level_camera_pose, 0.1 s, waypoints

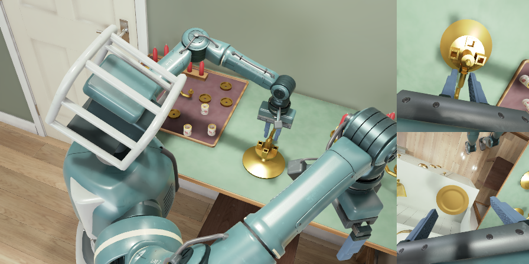R 247 567 356, 0 100 0, -20 0 98, 110. L 289 936 918, 1 100 2, -92 0 38, 24. Base. Camera 1040, 3 71 70, 100 -4 0
R562642339500600500480500598110 L572734479501600502408500538024 B500500500

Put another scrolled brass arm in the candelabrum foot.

hold
